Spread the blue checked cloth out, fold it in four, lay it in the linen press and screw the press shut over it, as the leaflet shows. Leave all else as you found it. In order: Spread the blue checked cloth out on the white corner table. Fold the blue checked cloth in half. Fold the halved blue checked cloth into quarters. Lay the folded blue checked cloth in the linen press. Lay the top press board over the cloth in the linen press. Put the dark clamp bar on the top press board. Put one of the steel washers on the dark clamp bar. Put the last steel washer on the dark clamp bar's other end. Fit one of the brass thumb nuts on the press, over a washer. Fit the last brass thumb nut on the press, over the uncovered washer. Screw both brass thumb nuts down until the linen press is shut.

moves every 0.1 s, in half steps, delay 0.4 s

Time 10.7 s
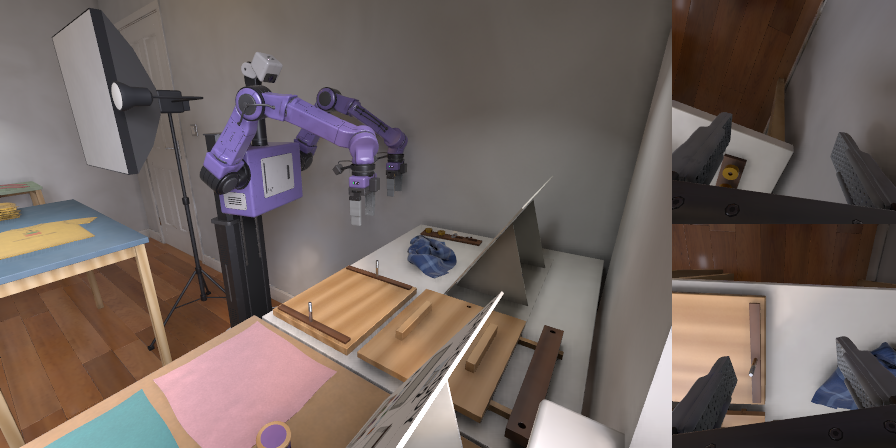C518 R518573478500600500545500589094e443489501 L560579585500600500545500589094e494483618

hold
R500496500 L500496500
R500488500e500488500 L500488500e500488500
R500476500e500476500 L500476500e500476500
R500462500e500462500 L500464500e500462500
R498452500e500456500 L498452501e500454500
R500442500e498450501 L500442500e496448501
R500442500e498448501 L500442500e496448501
R500448500e498450500 L500446500e500450500
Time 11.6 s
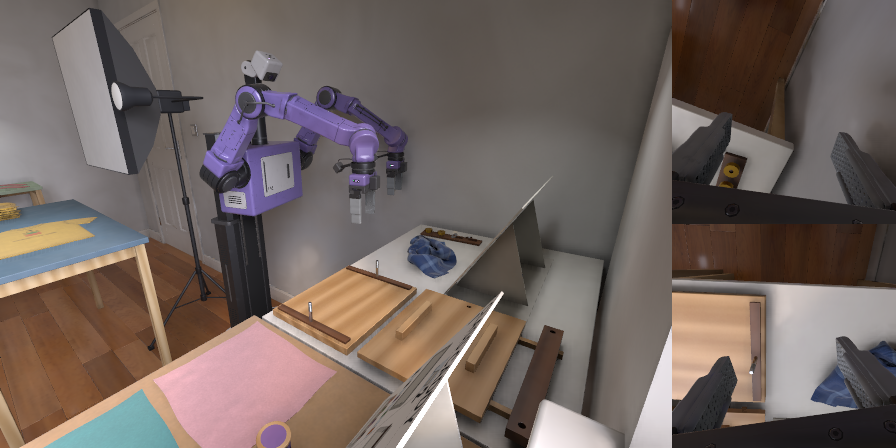C518 R518570478500600500545500589094e443485501 L560576585500600500545500589094e494480618

R500452500e500450500 L500452500e500450500
R500450500e500450500 L500450500e500450502
R500452500e500450500 L500452500e500452500
R498452500e500452500 L500450500e500452500
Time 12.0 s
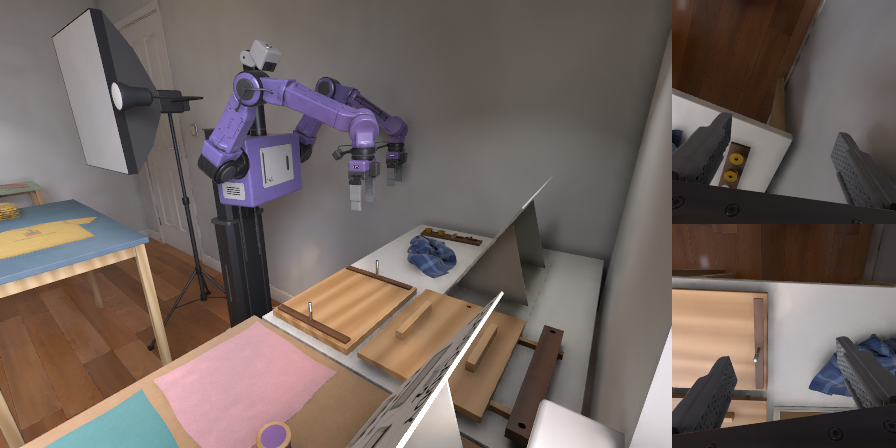C518 R518559478500600500545500589094e442475501 L560566585500600500545500589094e494470618

R498452501e500452500 L500450500e500452500
R500450500e500452500 L500450500e500452500
R500450500e500452500 L500452500e500452500
R500452500e500452500 L500454500e500452500
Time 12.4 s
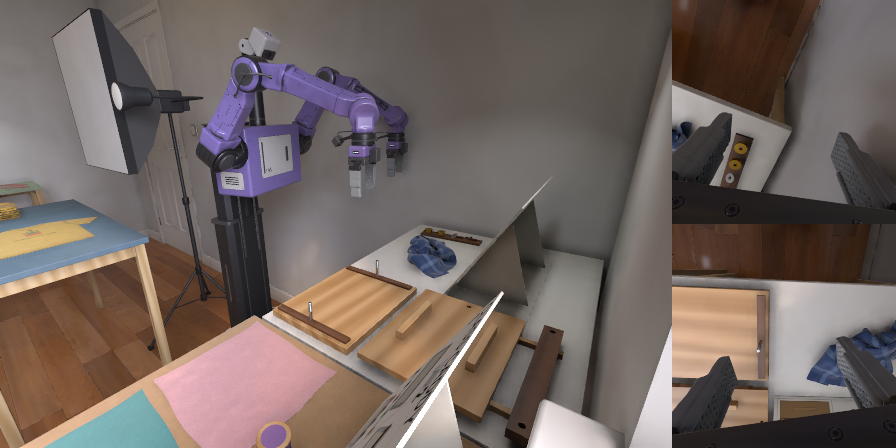C518 R518550478500600500545500589094e442466501 L560557585500600500545500589094e494461618

R500454500e500452500 L500454500e500452500
R500454500e500452500 L500454500e500452500
R500452500e500452500 L500452500e500452500
R500454500e500452500 L500454500e500452500
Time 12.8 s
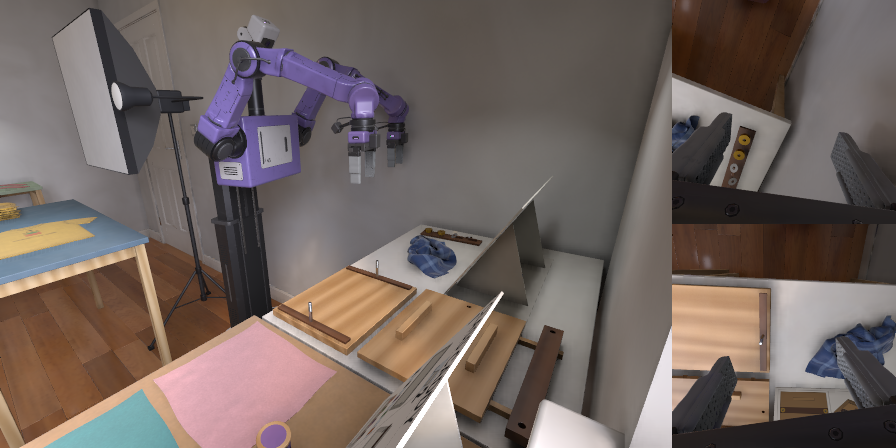C518 R518541478500600500545500589094e442457501 L560547585500600500545500589094e494452618

R500454500e500452500 L498454500e500452500
R500462500e502454499 L498462500e502454499
R500472500e502462499 L500470500e504462499
R500484500 L500484502e502478499
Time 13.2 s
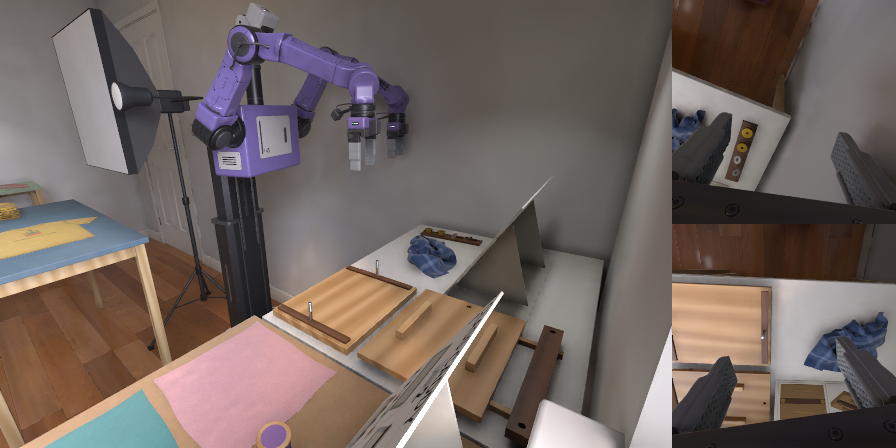C518 R518532478500600500545500589094e442448501 L560539585500600500545500589094e494443618

R500494500
hold
hold
hold
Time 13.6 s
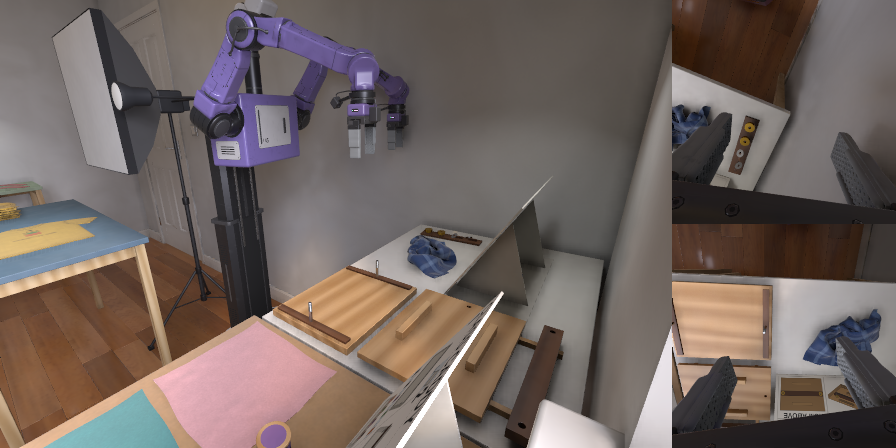C518 R518525478500600500545500589094e443441501 L559532585500600500545500589094e494436618

B500500499
B501500493
B502500484
L500500498 B503500473
R497500495 L499500494 B503500463
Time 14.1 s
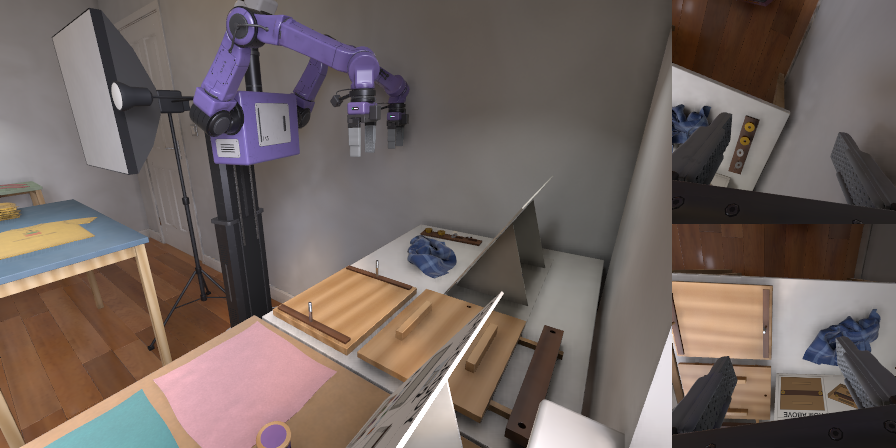C518 R518525478500600500545500589094e443441501 L559532585500600500545500589094e494436618

B504500453
B506500445
L499498498 B507500438
B507500432
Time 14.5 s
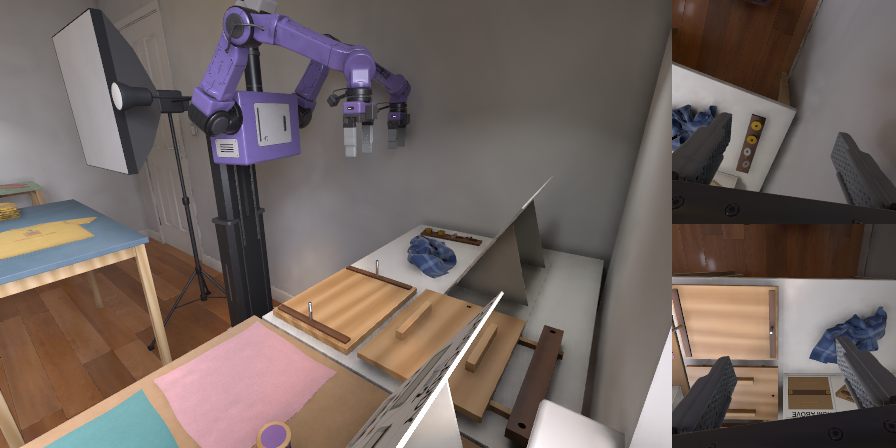C518 R513525472500600500550500587094e438441498 L560532577500600500550500586094e497436612

B507499426
R498500500 B508499422
R496500499 B509499419
R496500499 B509499418
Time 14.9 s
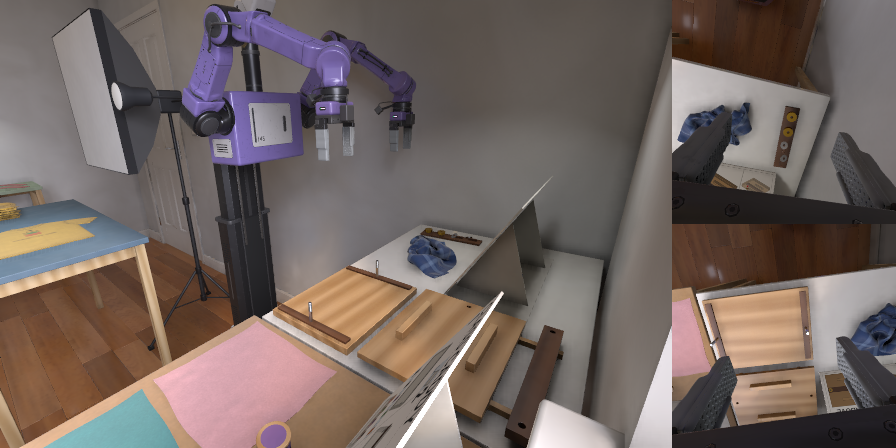C518 R495525456500600500564500577094e424441494 L559532551500600500564500577094e503436595

B509499417
B508499419
B508499422
B508499426
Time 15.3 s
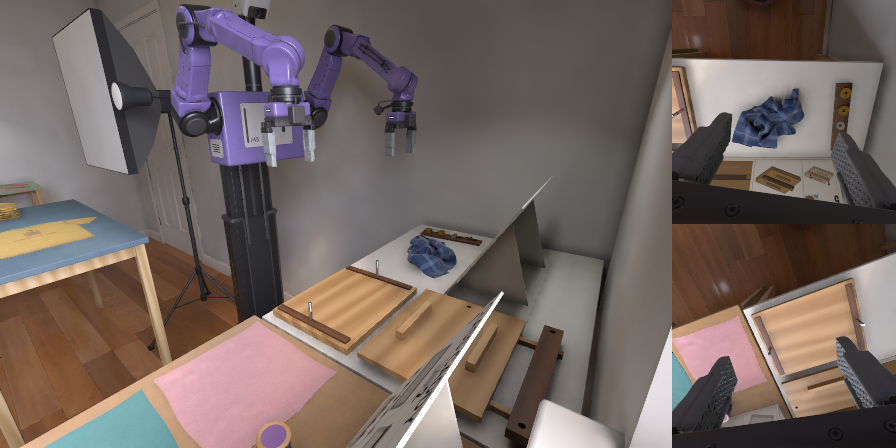C518 R465525438500600500580500560094e405441492 L550532516500600500580500560094e506436571

B507499430
B506499436
B506499444
R501498502 B505500452
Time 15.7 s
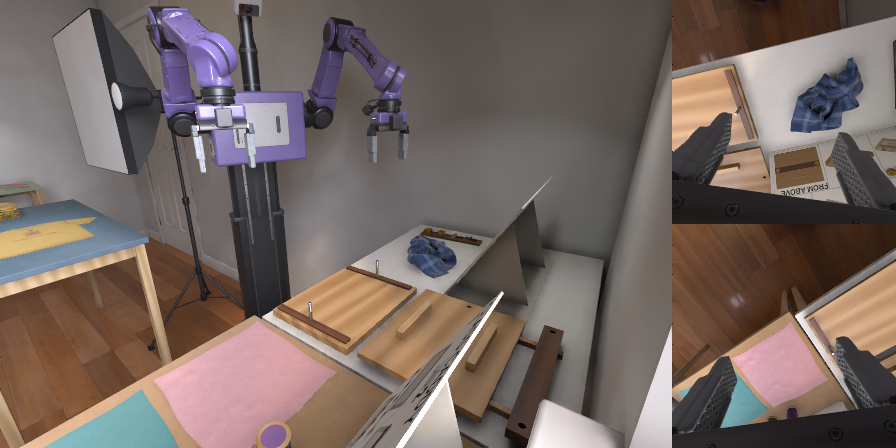C518 R428525427500600500593500537094e387441494 L530532480500600500593500537094e503436548

B504500461
R504498501 B503500471
L503500503 B502500481
R504500501 L503500503 B501500491
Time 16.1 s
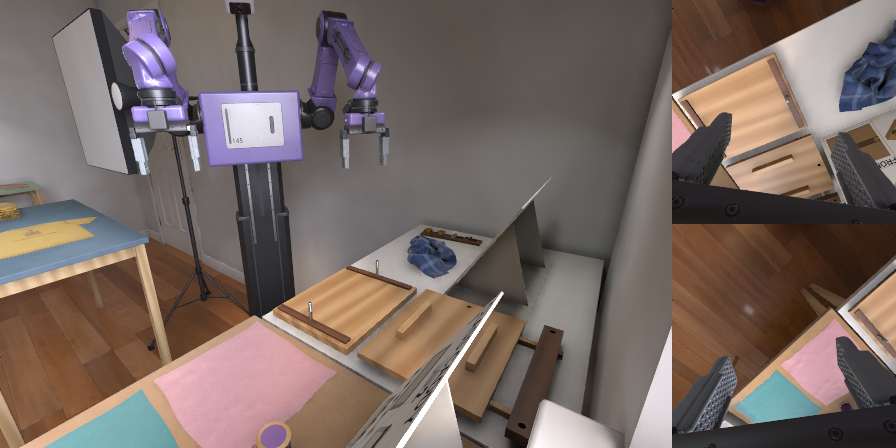C518 R406525426500600500598500522094e374441499 L514532462500600500598500522094e498436532

R504500501 B506500498
B517500500
B532500500
B545500500
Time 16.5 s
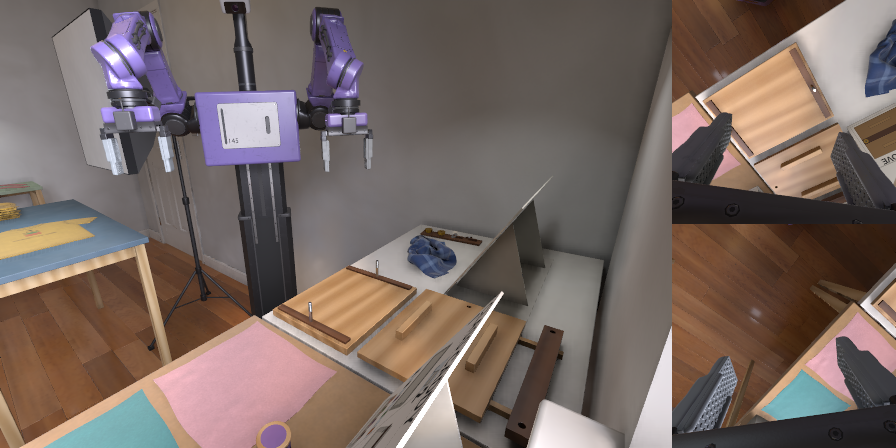C518 R395525426500600500599500515094e370441501 L506532454500600500599500514094e495436527

B555500501
B560500501
B560500500
L501498504 B556500500
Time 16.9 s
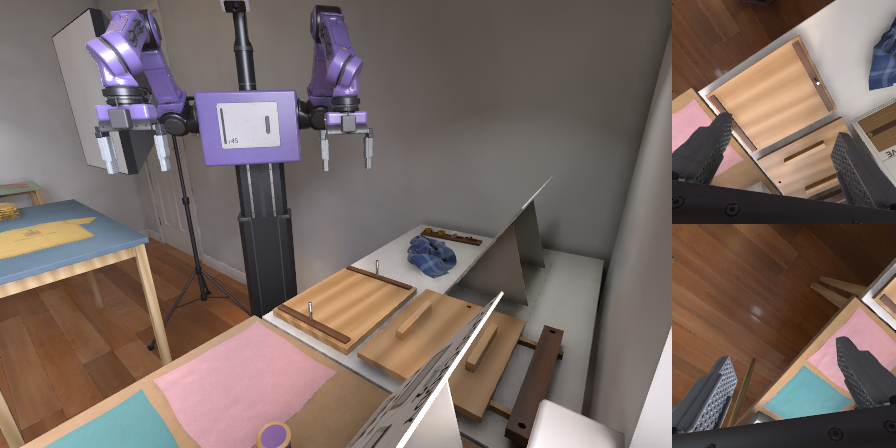C518 R396524419500600499599500514094e371441489 L507531447500600499599500514094e497435515

B549500500
B538500500
B524500499
B510500500
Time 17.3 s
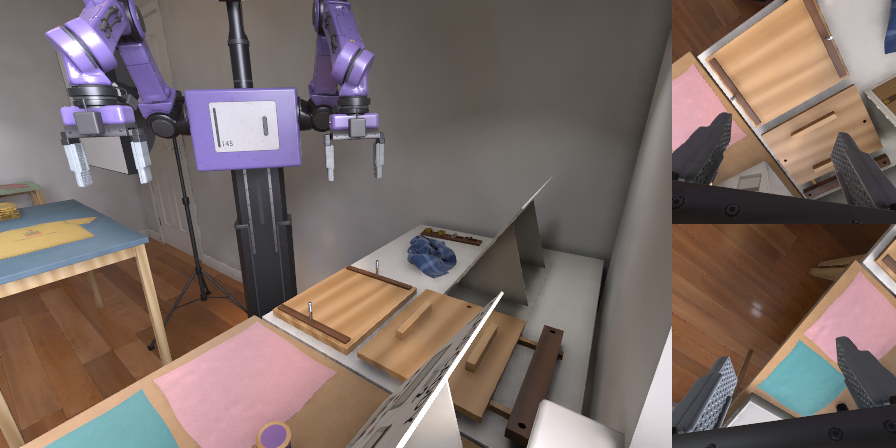C518 R399525392500600500599500514094e375441465 L511532419500600500599500514094e500436490

B502500506
B502500515
B506500527
R505502495 L505502497 B509500537
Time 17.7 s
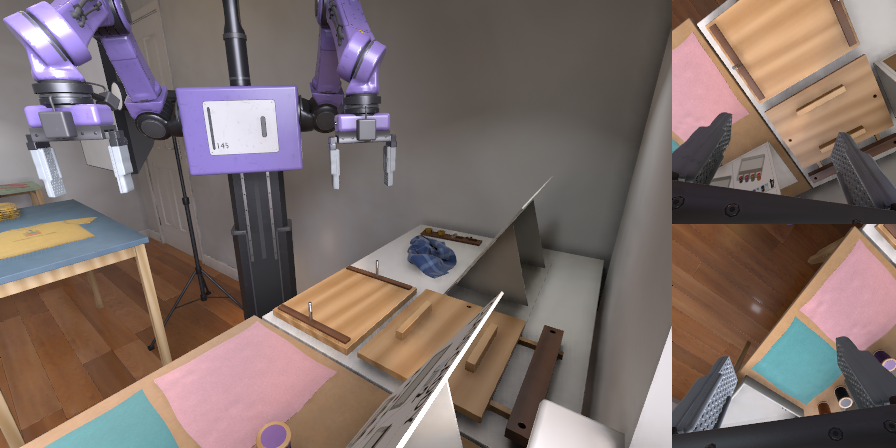C518 R401526377500600501599500514094e377441453 L513532405500600501599500514094e502436478

B511500548
B513501556
R503498503 L503500503 B515501564
L503498507 B516501570
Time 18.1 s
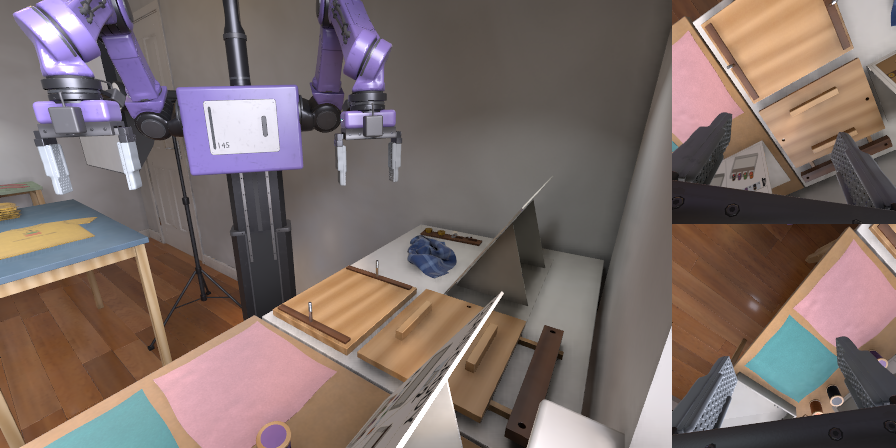C518 R409524377500600499598500520094e382441448 L519531411500600500598500519094e506435482

B517501575
R502500500 B518501580
B519501582
B519502583
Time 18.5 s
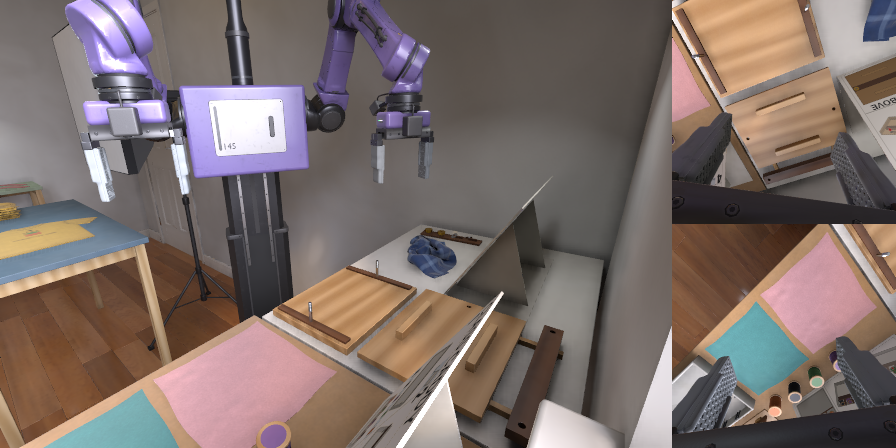C518 R437525369500600500593500536094e399441435 L539532421500600500593500536094e514435491

B519502582
B519501579
L499498504 B518501574
B516501570
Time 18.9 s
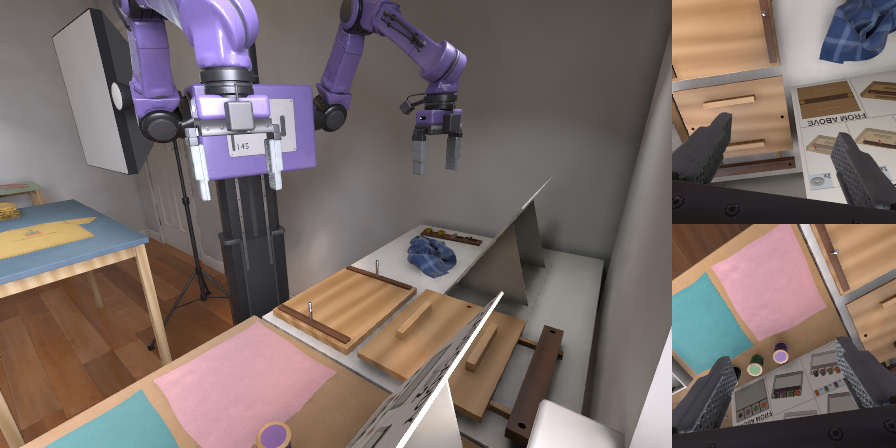C518 R475525368500600500582500557094e423441423 L562532442500600500583500556094e522435505

B514501564
B513501555
B511501546
L499500498 B508501536
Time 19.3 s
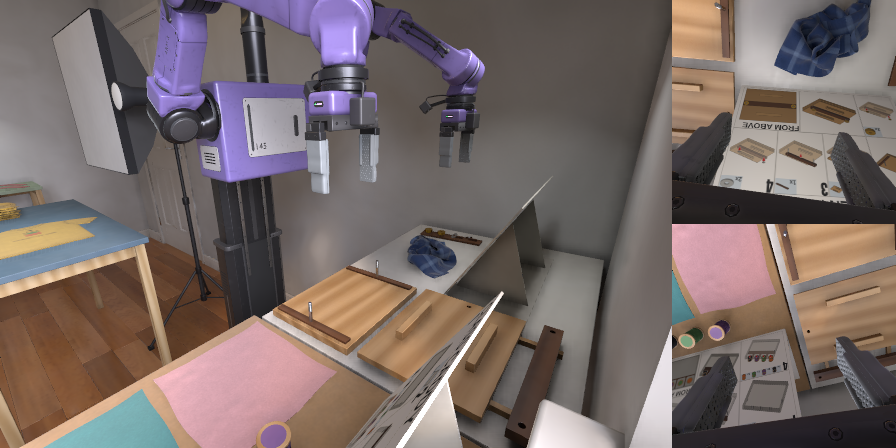C518 R512525376500600500567500574094e448441417 L580532468500600500567500574094e526435519

R497500497 B506501525
B503500514
R495500495 L497498495
L497498497
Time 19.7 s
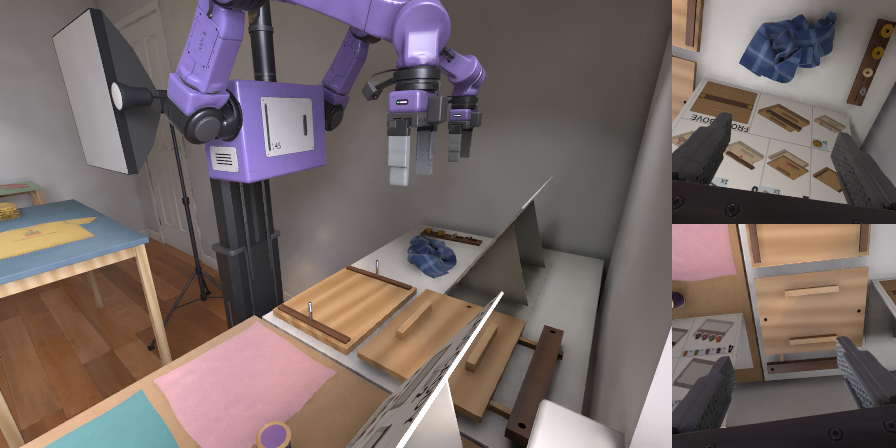C518 R536525386500600500555500583094e464441416 L588532487500600500555500583094e527435528

R496498499
hold
hold
hold
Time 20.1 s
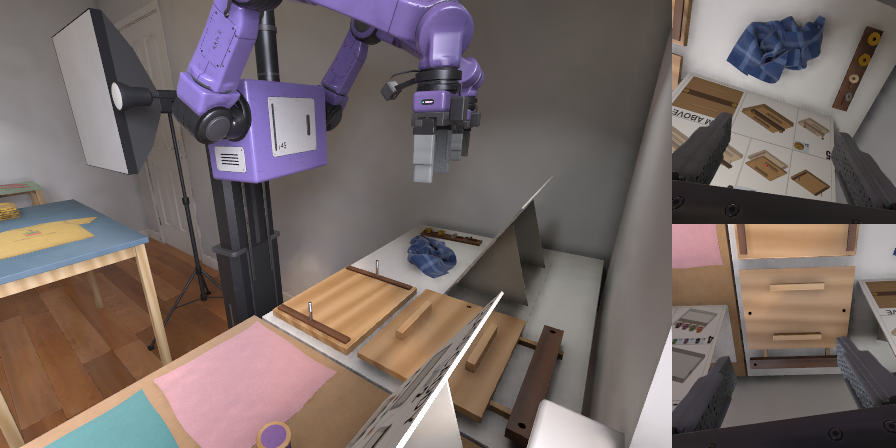C518 R540525388500600500552500585094e467441416 L590532492500600500552500585094e527436529

hold
hold
Le506502512
Le522506540
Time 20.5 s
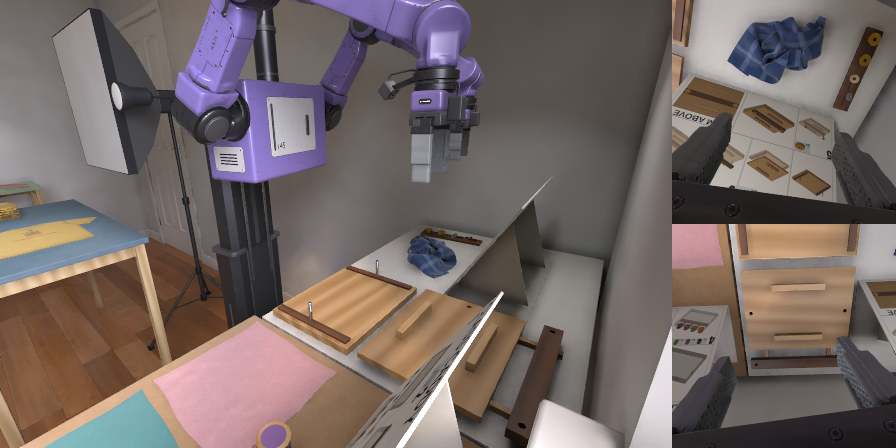C518 R540525388500600500552500585094e466441416 L589532491500600500552500585094e527436529

Le538512566
Le547520579
Le551530580
Le551538580
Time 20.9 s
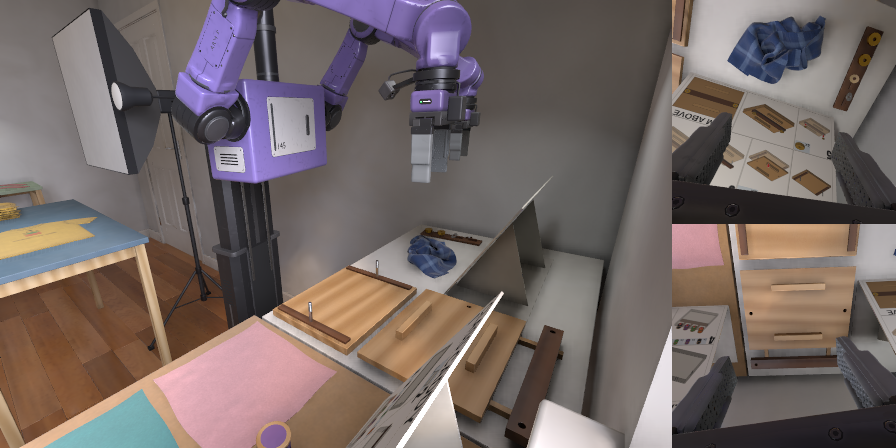C518 R540525388500600500552500585094e466441416 L589532491500600500552500585094e528436532

L498500500e550546575
Le549554571
Le549562565
Le546568558
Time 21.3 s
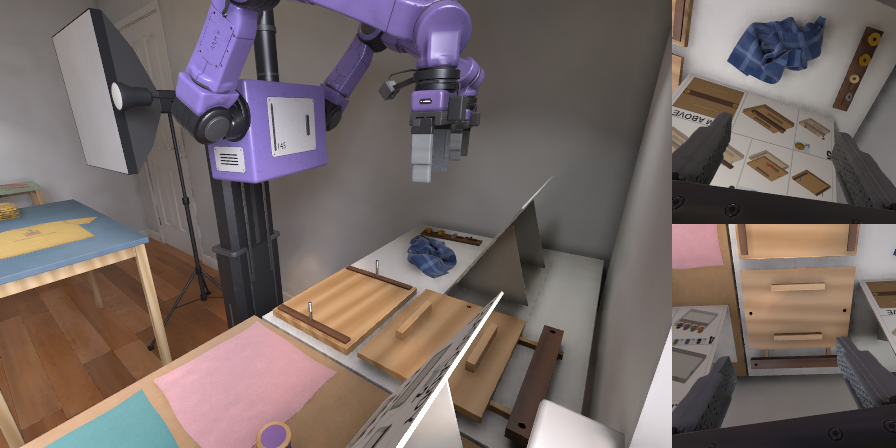C518 R540525388500600500552500585094e466441416 L589532491500600500552500585094e537441547

L502500500e534554541
hold
hold
hold
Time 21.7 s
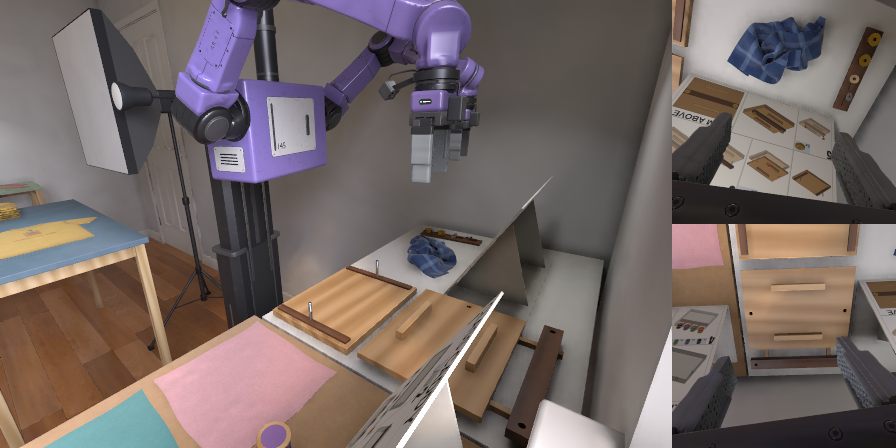C518 R540525388500600500552500585094e466441416 L589532491500600500552500585094e546452559

R503512515502488492476 L490518508499500498460
R506526534506476485500 L482540523497498495460
R513546558508458475500 L473570539496496493460
R517558578512448468500 L464586547494496490482e497528559
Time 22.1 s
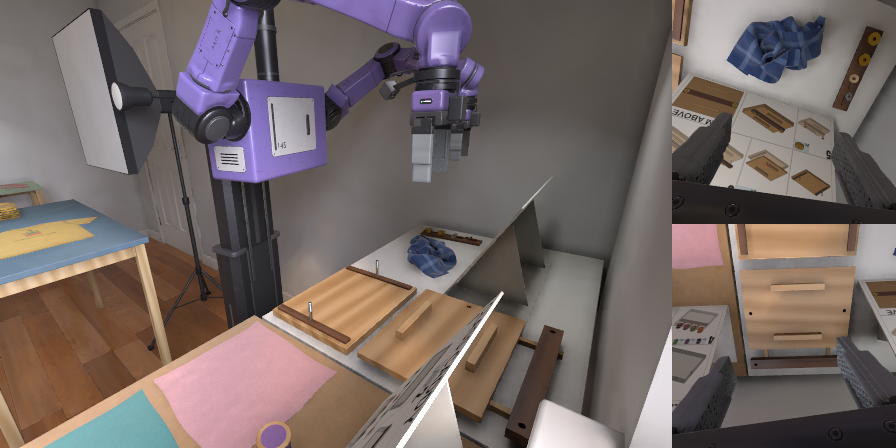C518 R540525388500600500552500585094e467441416 L590532491500600500552500585094e548455561

R519566588512438464500 L459602554494496488500e498538563
R518570592513436460500 L457604554494496488500e496540563
R517572594513434460500 L457606554493496488500e493540556
R517572596514434458500 L455606553493496488500e494542552
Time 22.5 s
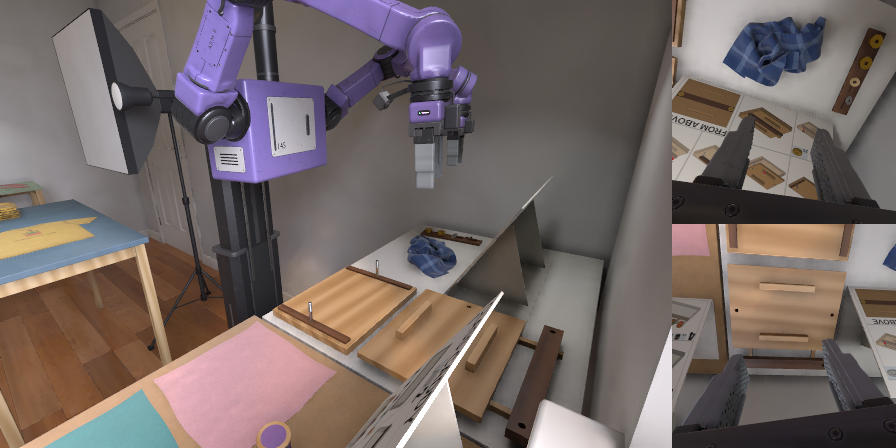C518 R542531395510599504535492593070e463440413 L586540496504600498551500586036e548458569

R515570596514432458500 L454606555493496486500e495548548
R515568596514432458500 L456606558495496487500e495552546
R513570595515434460500 L456606556495496487500e496560542
R512570597515434460500 L457604554493496488500e492570545
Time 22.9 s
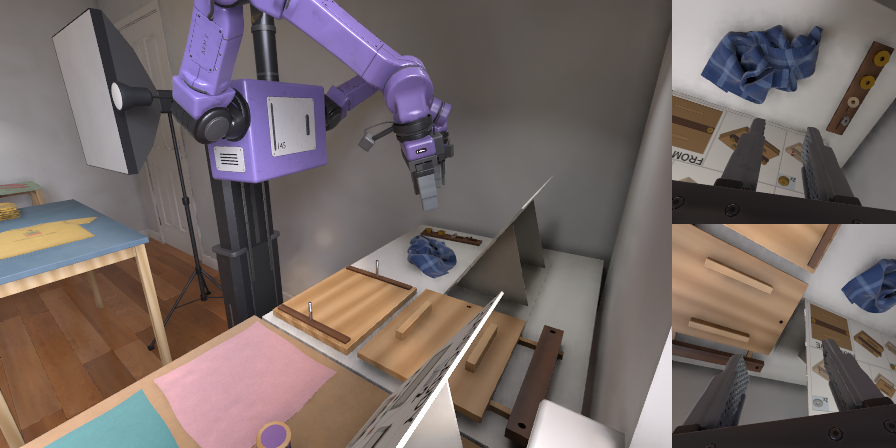C518 R546546415531592524485480597070e461446401 L577563507512599493548500588036e547466580

R510570597515434460500 L460598550493498488500e487574546
R509568594514434458500 L464588547494498488500e481576547
R507564586513440462500 L473564537496498491500
R503558575512448466500 L482542523
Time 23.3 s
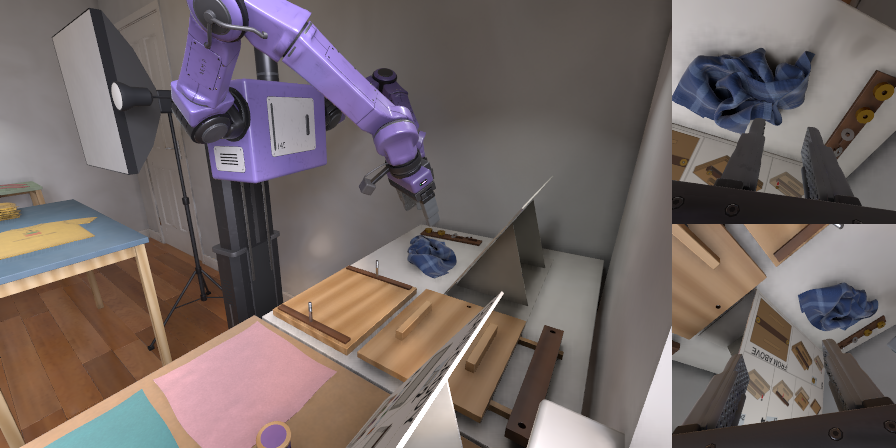C518 R548557431538582544446481582070e463465386 L570580517520598490546500589036e546477588

R502542554510462476500 L493518511
R500528535507474485500
R500514516504488493500
hold
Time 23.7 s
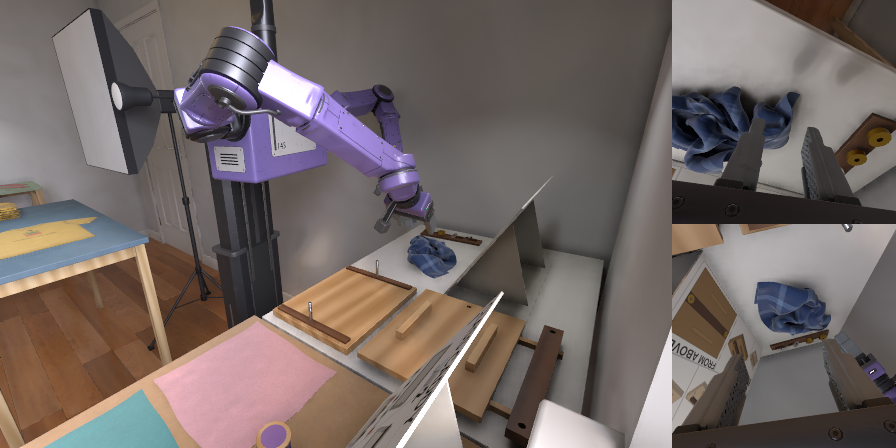C518 R550569448534568565415493552070e467491380 L564595525526596487544501590036e543489596

hold
L500500500
hold
hold
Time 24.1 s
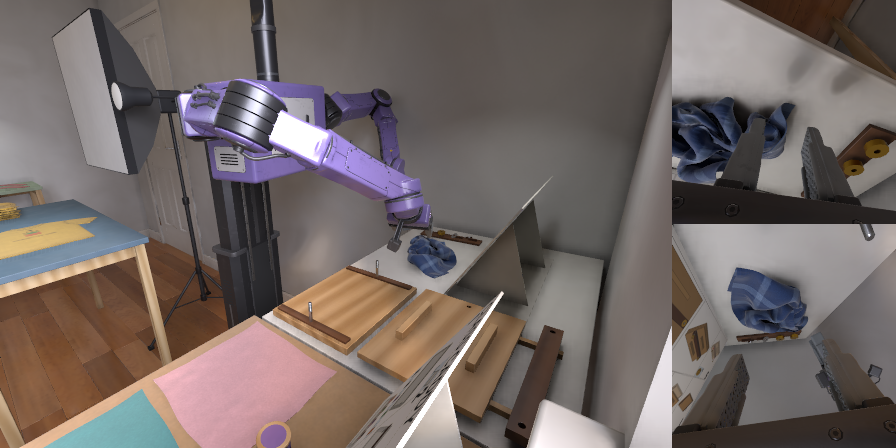C518 R550574454530562573407500538070e468499381 L563597525526596487544500590036e543489596

L504516499
L509534498
L511552496500502498500
L512556494
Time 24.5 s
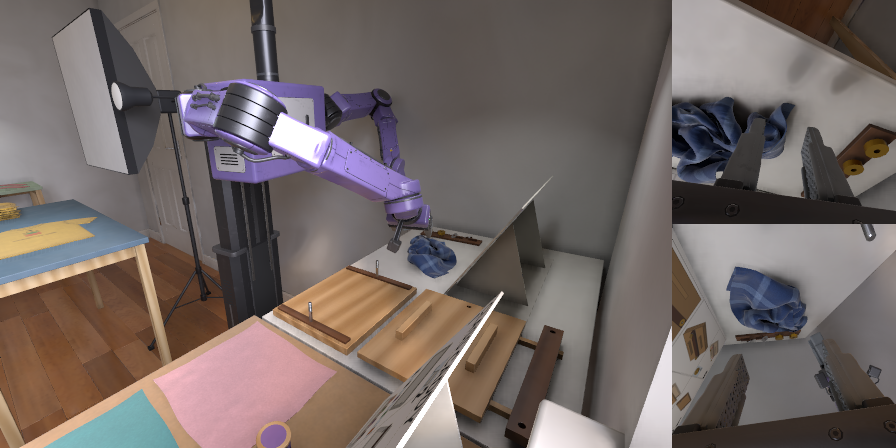C518 R550574454530562572407500538070e468499381 L563597525526596487544500590036e543489596

L507546496500502500500
L507534496
L505522497
L502518499
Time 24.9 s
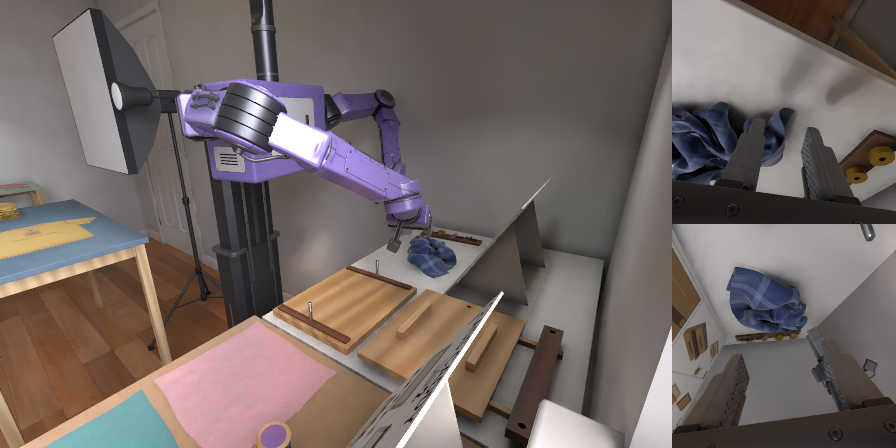C518 R550574454530562572408500538070e468499381 L565604525527595487545500589036e548492590

L502510499
hold
hold
hold
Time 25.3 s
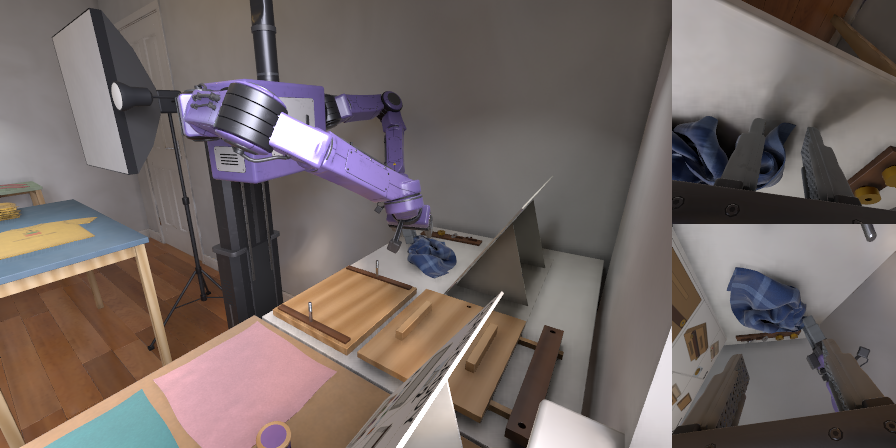C518 R550574454530562572408500538070e468499381 L566610524526596487545500589036e552493585

L498500500500502500464
hold
hold
hold
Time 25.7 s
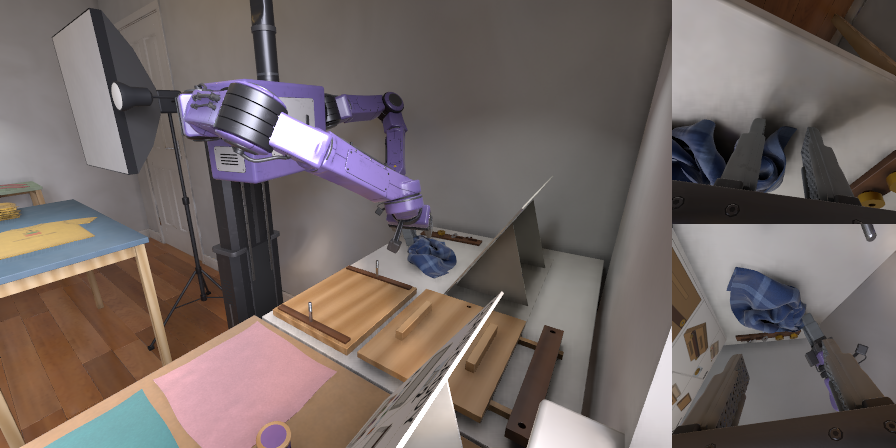C518 R550574454530562572408500538070e468499381 L566611524527596487545500589036e552494585

hold
hold
L500496500
L501486496
L500474492
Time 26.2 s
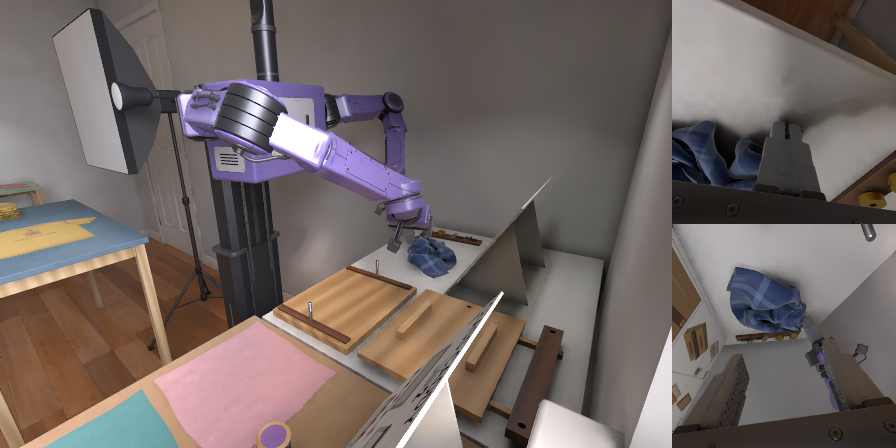C518 R550574454530562572408500538070e468499381 L566611524526596487546500589002e552494584

L499462487
L499454485
L500456484
L499464487
L500478492
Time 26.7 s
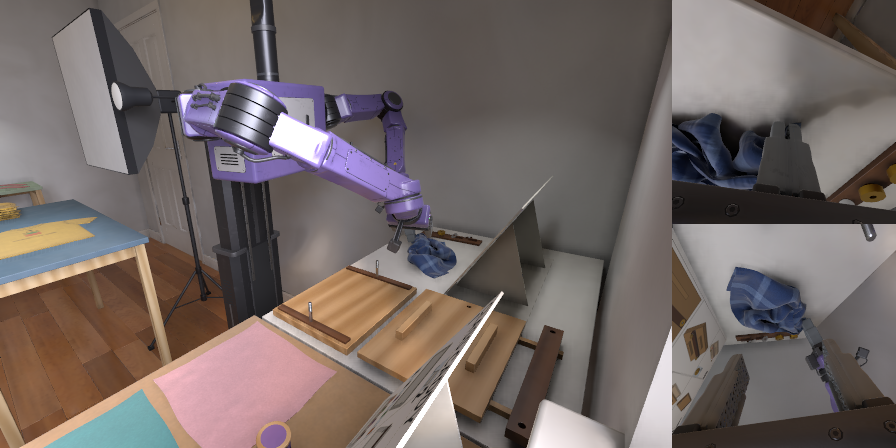C518 R550574454530562572408500538070e468499381 L566607523526596487546500589002e551492586

hold
hold
hold
L500478492500514502500
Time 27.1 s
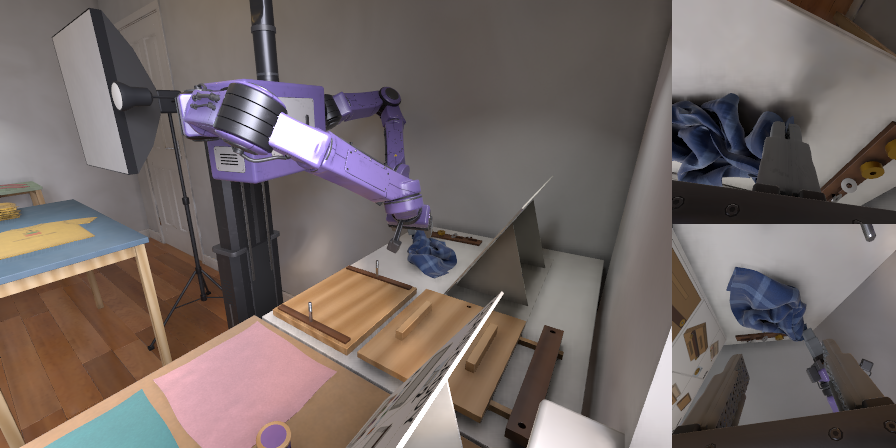C518 R550574454530562572408500538070e468499381 L566600520526596487546500589002e550488587

L501454480503530505500
L499424467507552506500
L498404456508568508500
L499388452510578509500e485398466
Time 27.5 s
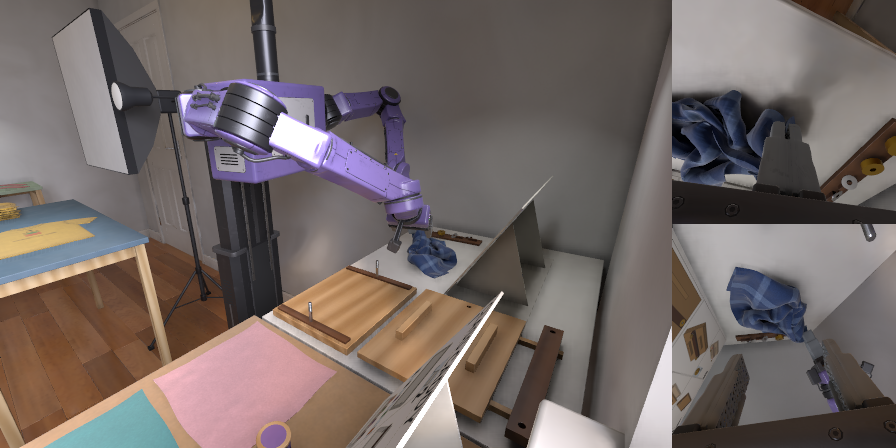C518 R550574454530562572408500538070e468499381 L566599520526596486548500588002e549488588

L499382451512580509500e480412473
L497380450513582507500e479438483
L497380450513584507500e487460487
L497380450513582505500e491470488
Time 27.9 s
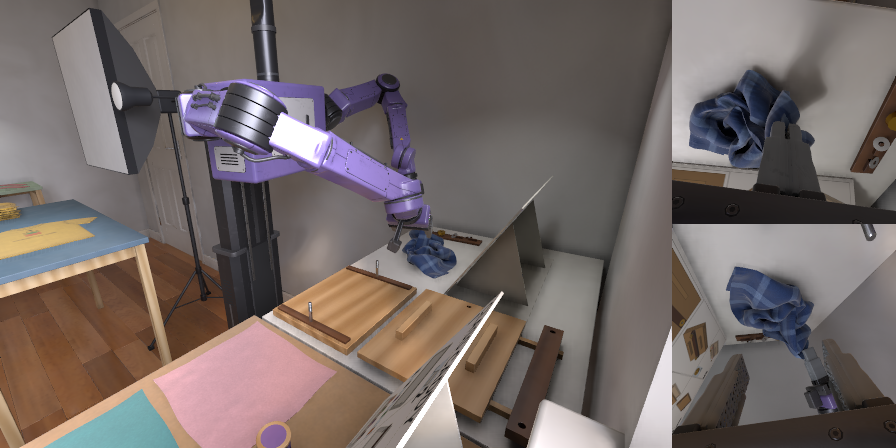C518 R550574454530562573407500538070e468499381 L566582513515597483578499563002e548472583

L498380454514578503500e494472482
L497378458512572501500e493470478
L498374463510568500500e489464477
L497374467511564498500e487464475
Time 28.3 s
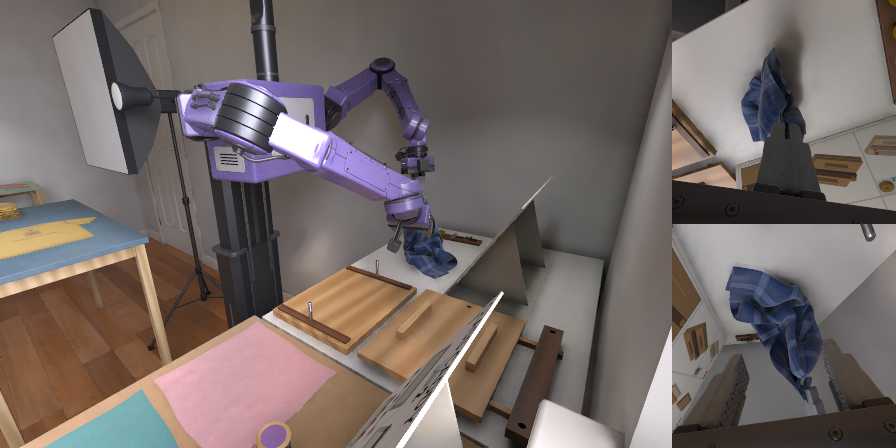C518 R550574454530562572407500538070e468499381 L566557503502599487600499509002e544462581

L499374469511560498500e488464473
L499380471509556498500
L500390473509550498500
L500412482507536497500
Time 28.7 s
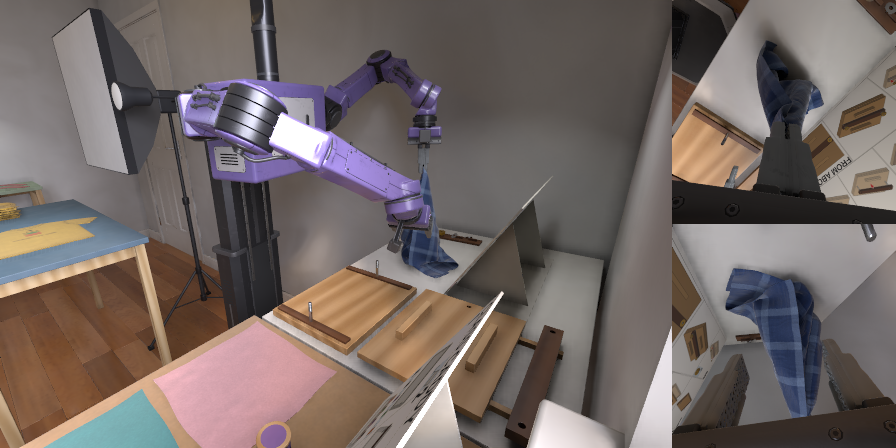C518 R550574454530562572407500538070e468499381 L565537497499600493596499471002e542456577

L499432487504522499500
L499446496502512500500
L500452498500506500500
L502458500
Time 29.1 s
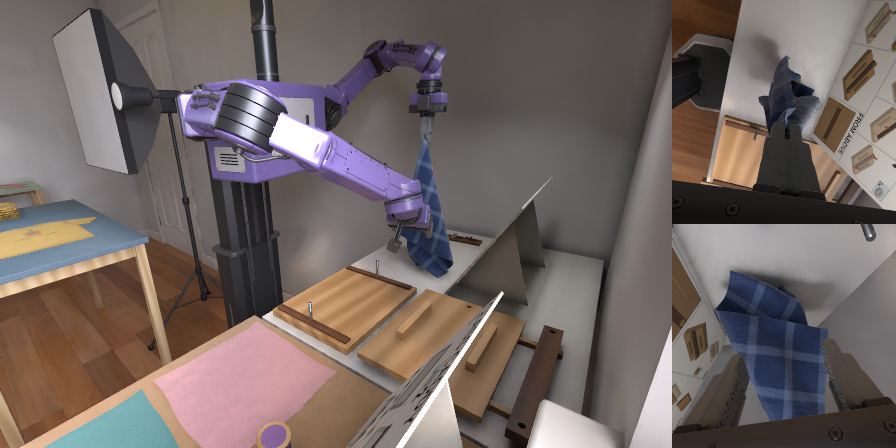C518 R550574454530562572408500538070e468499381 L565516492499600499581500442002e540450572

L500466500
L498480500
hold
L500498500500502500500
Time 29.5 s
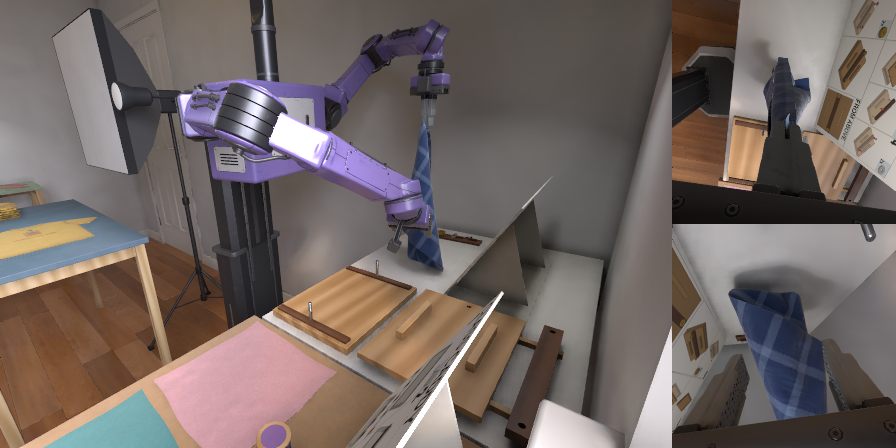C518 R550574454530562572407500538070e468499381 L565507491500600500578500438002e537447570

hold
hold
hold
hold
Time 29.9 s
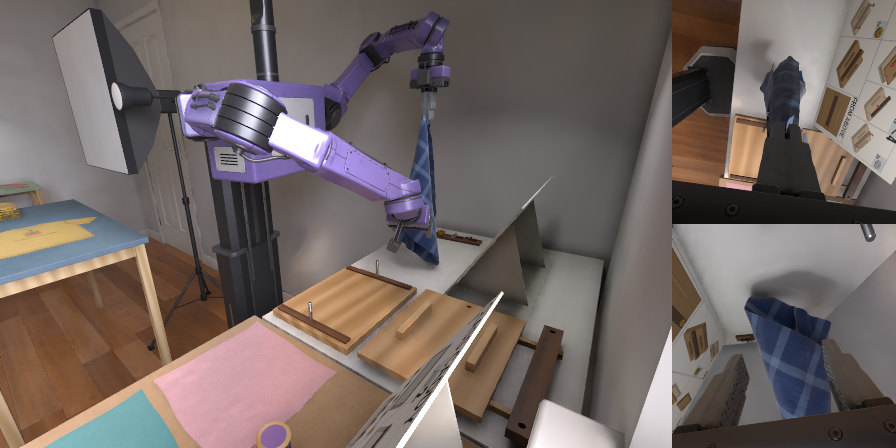C518 R550574454530562572408500538070e468499381 L565504491500600500578500437002e536446570

hold
hold
hold
hold
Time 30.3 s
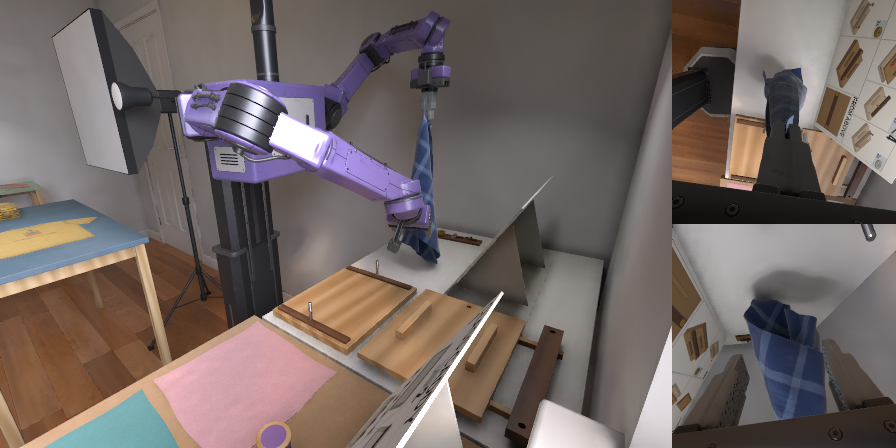C518 R550574454530562572408500538070e468499381 L565504491500600500578500437002e537446570

hold
hold
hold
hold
